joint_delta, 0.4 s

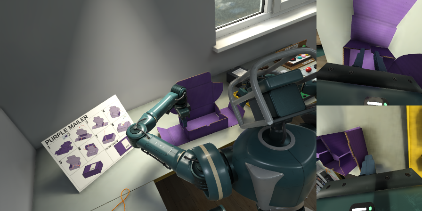R joints 77 47 -77 91 -74 74 -144, 496 -146 836, -3 51 -86, 7 -86 -51, 0. L joints 94 41 -89 96 -86 94 -30, 481 181 877, 0 0 -100, 100 7 0, 28. Torso joints 270. Base. Camera -367 358 1698, 79 -6 -61, -22 -96 -19

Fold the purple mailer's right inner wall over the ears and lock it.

R508488499490499509508500 L487502491501487485499501 T499 B500500500
